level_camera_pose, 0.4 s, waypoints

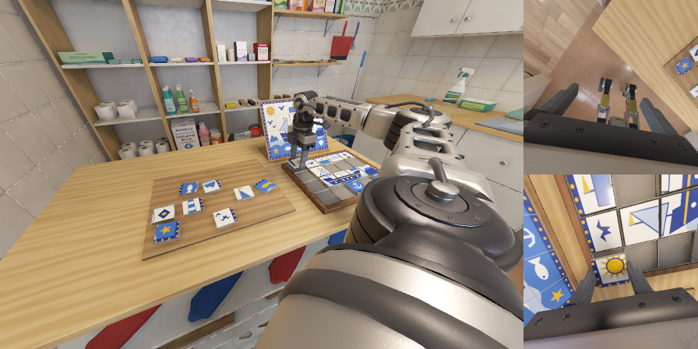R 136 340 567, 0 100 0, 38 0 -92, 54. L -354 144 7, 0 100 0, 62 0 79, 110. Base. Head -52 36. Camera 390, 0 58 81, 100 0 0
R534585392500600500538500408054 L412536252500600500562500579110 B500500500 E500500

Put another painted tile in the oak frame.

R534588392500600500538500408045
